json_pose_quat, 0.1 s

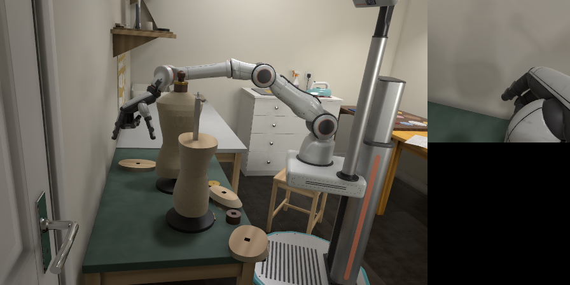R 838 296 188, -15 32 -94, 97 23 -8, 97, tips 22 -14 176, 21 147 177, 9 62 105, -14 57 93, -30 55 84. Base. Camera 280 1464 608, 17 -93 -32, -97 -21 8
{"arm": {"position": [0.838, 0.296, 0.188], "rotation": [0.160, -0.617, -0.767, -0.078], "gripper": 0.097, "thumb": [0.022, -0.014, 0.176], "index": [0.021, 0.147, 0.177], "middle": [0.009, 0.062, 0.105], "ring": [-0.014, 0.057, 0.093], "little": [-0.030, 0.055, 0.084]}, "base": [0.000, 0.000, 0.000]}

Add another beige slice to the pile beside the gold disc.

{"arm": {"position": [0.850, 0.258, 0.149], "rotation": [0.135, -0.618, -0.771, -0.073], "middle": [0.009, 0.062, 0.106], "ring": [-0.014, 0.058, 0.094], "little": [-0.030, 0.056, 0.084]}}
